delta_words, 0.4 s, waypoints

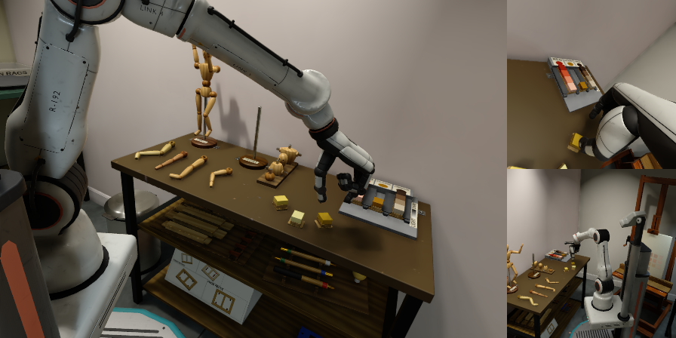R 257 361 651, 1 100 1, 99 -1 11, 30, tips 21 31 176, 22 103 178, 9 61 106, -14 57 94, -30 55 85. Base. Camera 450, 5 43 90, 99 -11 0

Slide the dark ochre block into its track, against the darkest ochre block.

R left 17 down 27 near 9 ccw 4 open 1t500499500i500499500m500500500r500500500l500500500 B500499500
